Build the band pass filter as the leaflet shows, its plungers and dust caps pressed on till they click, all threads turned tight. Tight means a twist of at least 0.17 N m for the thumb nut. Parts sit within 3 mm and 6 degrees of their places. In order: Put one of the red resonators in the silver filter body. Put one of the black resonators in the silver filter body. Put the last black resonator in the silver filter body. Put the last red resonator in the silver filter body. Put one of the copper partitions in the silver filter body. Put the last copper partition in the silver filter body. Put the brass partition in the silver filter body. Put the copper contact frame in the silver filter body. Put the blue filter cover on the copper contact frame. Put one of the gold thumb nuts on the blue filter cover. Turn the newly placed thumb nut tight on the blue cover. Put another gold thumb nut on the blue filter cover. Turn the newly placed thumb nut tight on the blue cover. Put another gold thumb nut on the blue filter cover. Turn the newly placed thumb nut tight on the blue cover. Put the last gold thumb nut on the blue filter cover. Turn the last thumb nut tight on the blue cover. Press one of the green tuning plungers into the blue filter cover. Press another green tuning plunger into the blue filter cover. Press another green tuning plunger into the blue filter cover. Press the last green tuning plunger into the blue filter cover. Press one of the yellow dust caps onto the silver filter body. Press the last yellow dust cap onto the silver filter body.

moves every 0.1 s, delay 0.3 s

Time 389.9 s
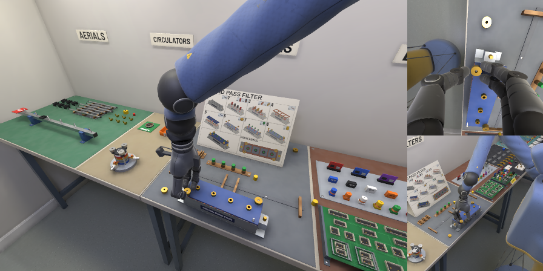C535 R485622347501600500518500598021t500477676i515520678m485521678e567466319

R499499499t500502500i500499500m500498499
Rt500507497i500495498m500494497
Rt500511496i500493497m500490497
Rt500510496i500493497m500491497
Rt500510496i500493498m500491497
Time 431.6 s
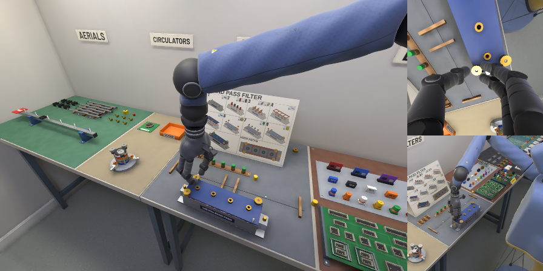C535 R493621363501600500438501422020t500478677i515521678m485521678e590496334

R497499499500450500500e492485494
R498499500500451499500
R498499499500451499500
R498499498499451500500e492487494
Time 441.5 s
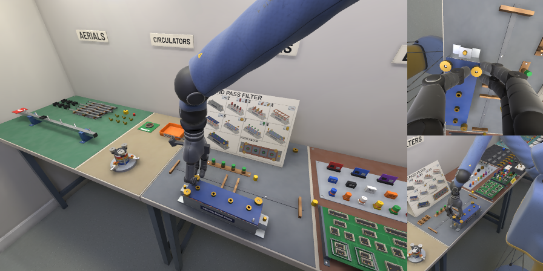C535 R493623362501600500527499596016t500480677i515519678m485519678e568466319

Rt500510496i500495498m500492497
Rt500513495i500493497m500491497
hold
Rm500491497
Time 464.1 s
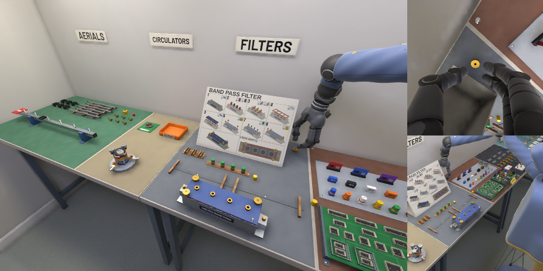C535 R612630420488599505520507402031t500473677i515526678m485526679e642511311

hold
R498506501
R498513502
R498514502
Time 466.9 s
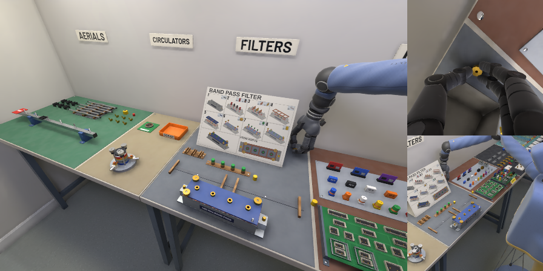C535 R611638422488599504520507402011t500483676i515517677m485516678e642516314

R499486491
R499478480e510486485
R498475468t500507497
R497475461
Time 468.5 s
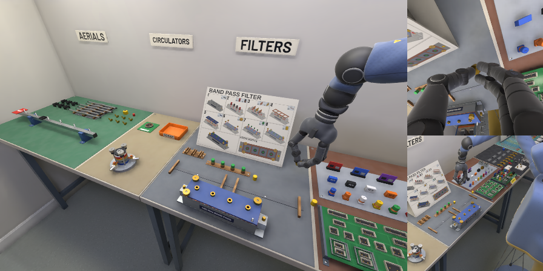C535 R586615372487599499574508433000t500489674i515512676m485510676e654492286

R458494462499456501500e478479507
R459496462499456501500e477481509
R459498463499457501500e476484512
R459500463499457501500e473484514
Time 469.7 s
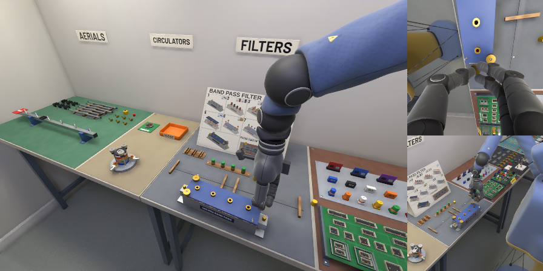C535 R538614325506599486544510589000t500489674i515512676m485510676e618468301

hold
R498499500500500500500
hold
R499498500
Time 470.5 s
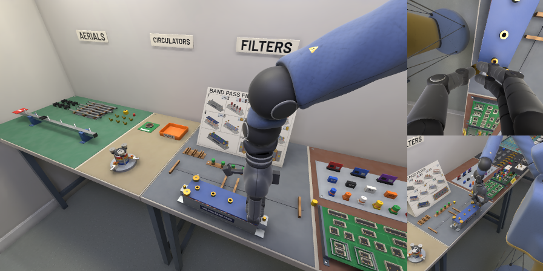C535 R535616322507599486533511594000t500489674i515512676m485510676e615468303

R529498510496510501500e529509486
R532499512496510501500e531511486
R533500512496510501500e530512486
R533500512497511501500e529511485
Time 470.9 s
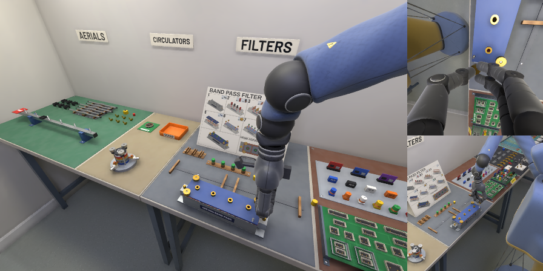C535 R544615325503598480544517588000t500489674i515512676m485510676e625470298

R533503511497511501500e527513486
R531507511496510502500e525515490
R525516509496510502500
R517525507497509501500
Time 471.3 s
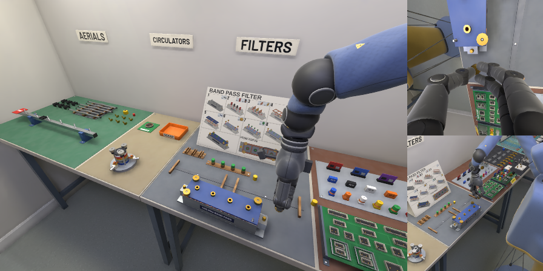C535 R559616330496597475557523579000t500489674i515512676m485510676e637475292

R508530503498507501500
R502527501499504500500
R499520499500502500500
R498513499
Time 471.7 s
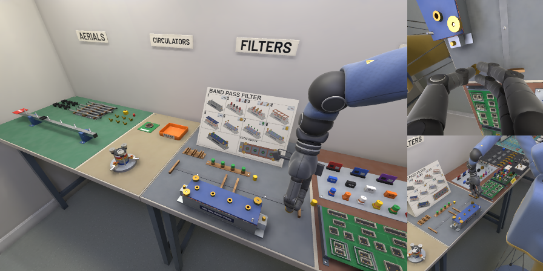C535 R567626333490595470565529570000t500489674i515512676m485510676e645485292

R499505499
R499501499
hold
hold
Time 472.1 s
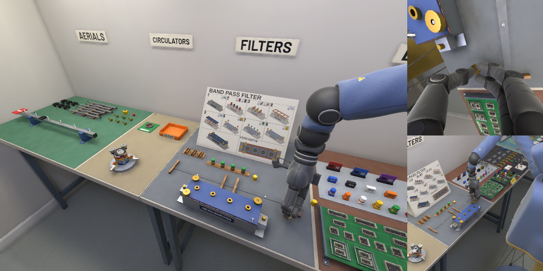C535 R567633333489595470567529569000t500489674i515512676m485510676e646490295

R499503500
R499508500
R499509500e499505504
R499505500
R498502499
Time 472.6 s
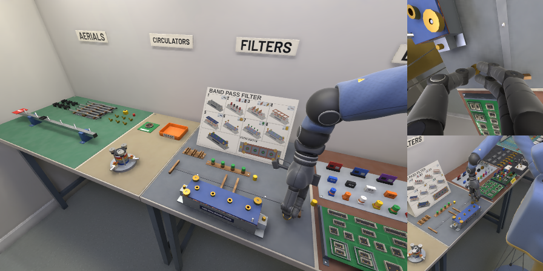C535 R567635333489595470567529569000t500489674i515512676m485510676e646492296

hold
Rt500501499i500501500m500500499
Rt500491501i500508501m500509501
Rt500484502i500513502m500515502
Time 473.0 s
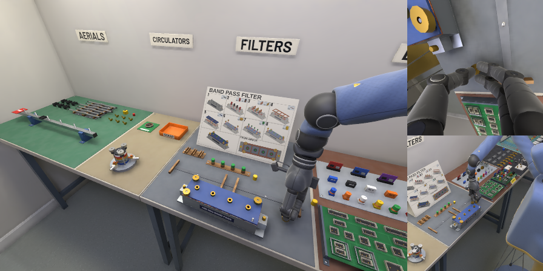C535 R567636333489595470567529569000t500489674i515512676m485510676e646492297

Rt500485502i500512502m500515502
Rt500491502
Rm500504501
hold
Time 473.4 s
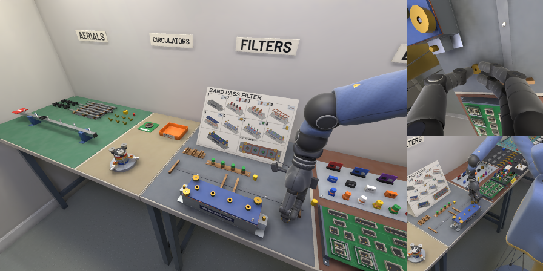C535 R567636333489595471567529569020t500478676i515521677m485520677e646492297

hold
hold
R498498498506500498500
R497497496511501496500e511503490
R496495494513501495500e516509490
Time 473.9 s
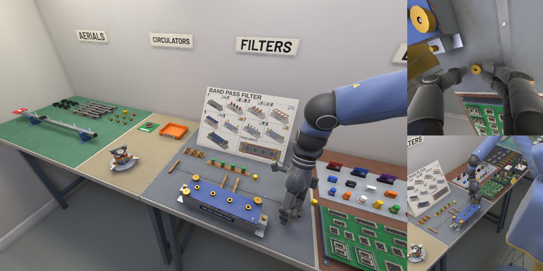C535 R567636333489595471567529569031t500472677i515525678m485527678e646492297

R496496494514501495500e511506492
R496497495514501495500
R495497495512501495500
R496497497508500497500
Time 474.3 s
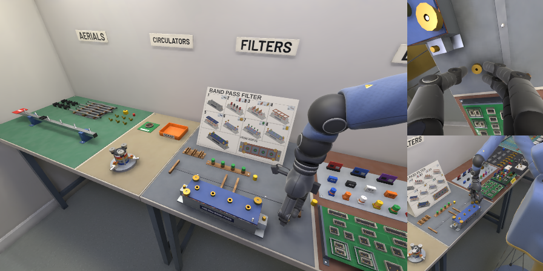C535 R566636332496600491569509572031t500473677i515526678m485526678e650493293

R498498499503500499500
hold
hold
R500505500
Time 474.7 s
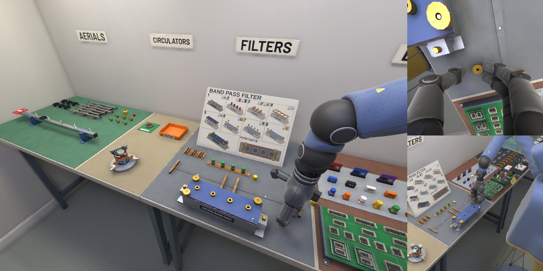C535 R566635331500600501569500572031t500473677i515526678m485526678e649491292

R501510501499500499500
R500509501
R499504501
R499501499
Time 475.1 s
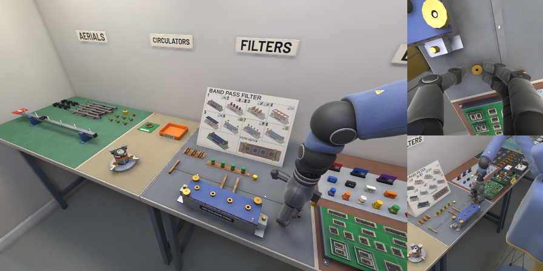C535 R566638332500600500570500572031t500473677i515526678m485526678e649492294

R499501499t500505500i500497501m500495500
Rt500506500i500496501
Ri500495500m500494500
Rt500506500i500494500m500495500
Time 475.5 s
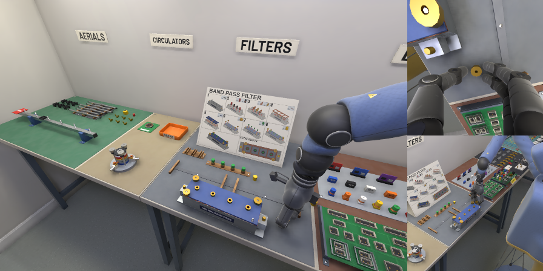C535 R566639332500600499570500572030t500473677i515526678m485526678e649493295

Rt500506500i500494500m500495500
Rt500506500i500494500m500495500
Rt500506500i500494500m500494500
Rt500501499i500499499m500494499
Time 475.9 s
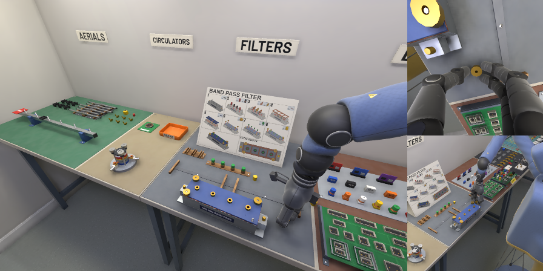C535 R566638332500600499570501572017t500479677i515520678m485519678e649493295

Rt500505498i500497499m500498499
Rt500511495i500493497m500495497
Rt500516494i500490496m500492496
Rt500515494i500489496m500490496
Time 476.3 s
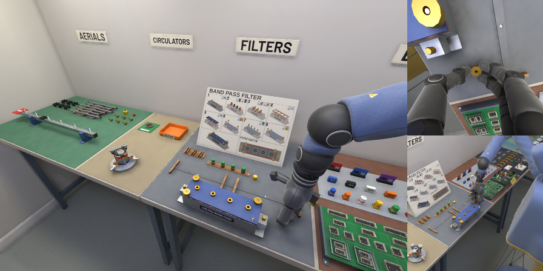C535 R566638332500600499570501572014t500480677i515518678m485515678e649493295

hold
hold
R499492499
R499482499500499499500
R498467499501495499500e499478482
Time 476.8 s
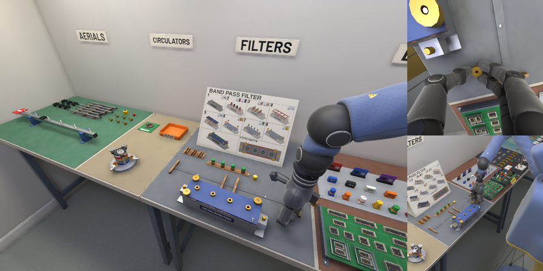C535 R566639332500600499570501572011t500483676i515517678m485515678e649493295

R494456498501492500500e498471477
R484455494501490500500e493471482
R473464490500488499500e485475494
R460478487500487499500e475481509
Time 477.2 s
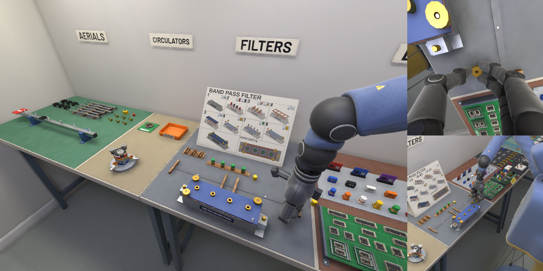C535 R566629332501600500566499575011t500483676i515517678m485515678e648484288

R452489485500487500500e469486519
R450496483500488500500
R453500484501488500500
R464502487501490500500
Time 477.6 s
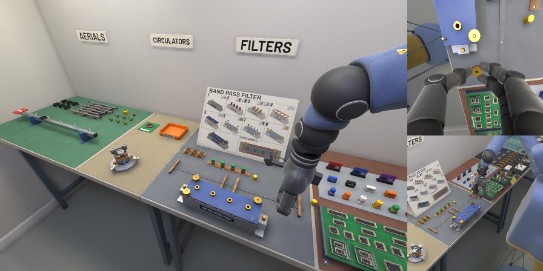C534 R553616328501600502552498585011t500483676i515517678m485515678e637474291

R476502491500493501500
R489501495
hold
hold
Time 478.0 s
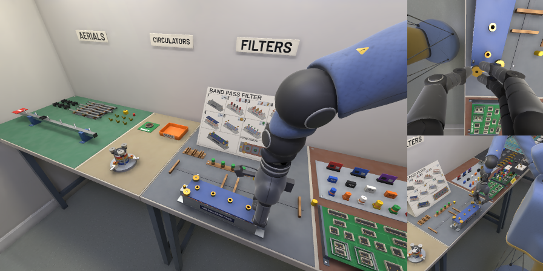C535 R537616322502600503538497593011t500483676i515517678m485515678e625472300

hold
R498504501501500499500
R499508502502499499500e495503506
R499508502
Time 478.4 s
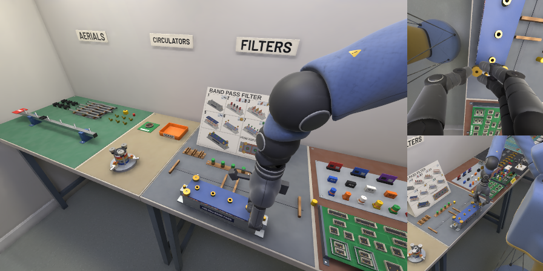C535 R535617321500600502536498593011t500483676i515517678m485515678e625472300

R499505500500500500500
R500504500498500500500
R500504500496500501500
R499504501
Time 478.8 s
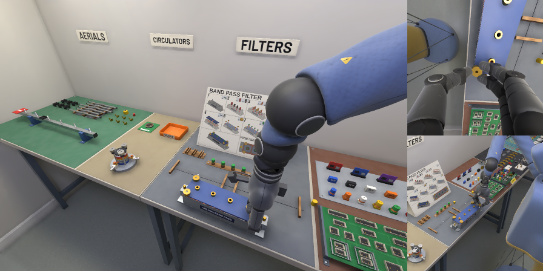C535 R535620322501600504535496593011t500483676i515517678m485515678e623474303

R499504500
hold
hold
hold
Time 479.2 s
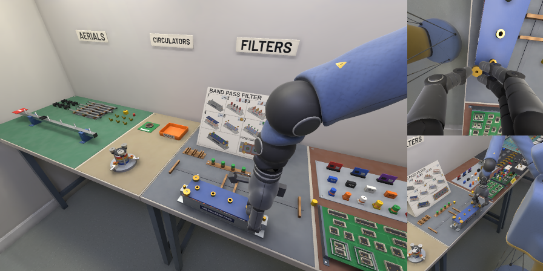C535 R535622322500600500536500593011t500483676i515517678m485515678e624476304

R498500500499519500500
R497500500499539500500e502504501
R497500500500548500500
R497500500500550500500e503504501
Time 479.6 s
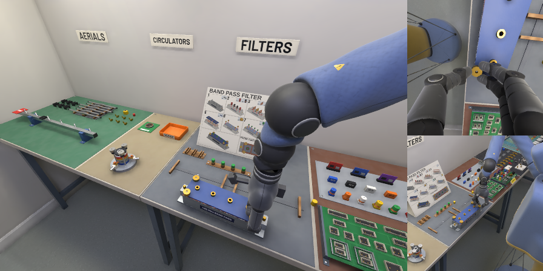C535 R535622322500600500545500589011t500483676i515517678m485515678e625477305

R497500500500550500500
R498500500500550500500e503504502
R498500501500549500500
R498500501500550500500e504505501
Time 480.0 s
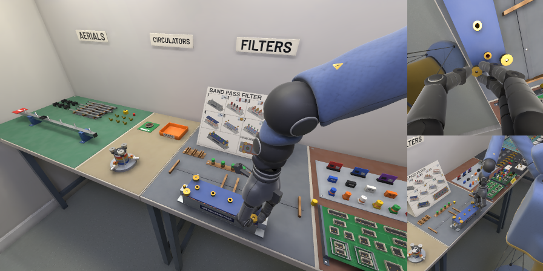C535 R535622323500600500589500546011t500483676i515517678m485515678e624477305

R498500500500550500500
R498500500500549500500e505504500
R498500501500550501500
R499499500500549500500e505504500
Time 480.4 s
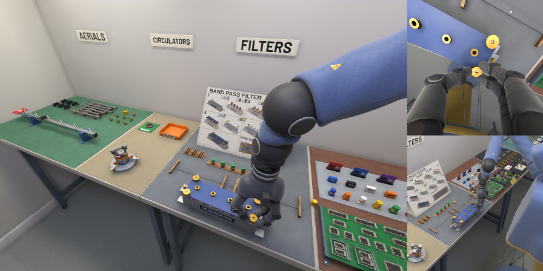C535 R534622323500600500594500467011t500483676i515517678m485515678e625479306

R499500500500549500500
R499500500500550500500e504504501
R499499500500549500500
R499500500500549500500e505504500
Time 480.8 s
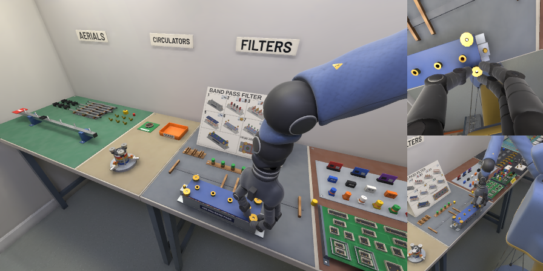C535 R534622324500600500556500417011t500483676i515517678m485515678e626480306

R499500500500549501500
R499499499500549500500e505504499
R499499499500549500500
R499500499500550500500e503503500
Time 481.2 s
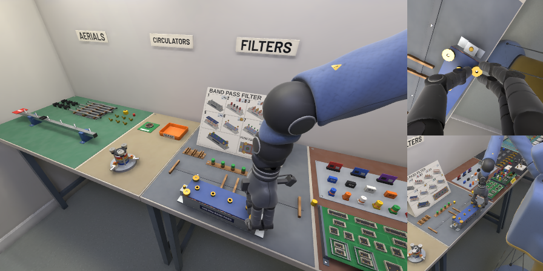C535 R535622324500600500486500401011t500483676i515517678m485515678e627481306

R499499499500549500500
R499499499500548500500e504504500
R499500499500549500500
R499499499500548500500e504504500
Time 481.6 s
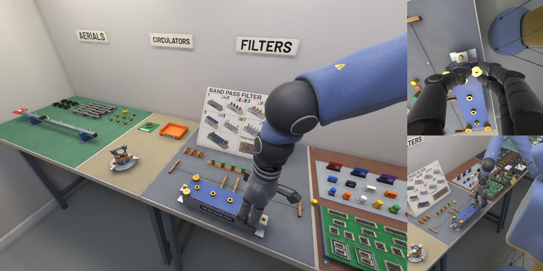C535 R535622324500600500423500436011t500483676i515517678m485515678e628482306

R498499499500547500500
R498499499500548500500e503503500
R498499499500547500500
R498499498500547500500e503503499
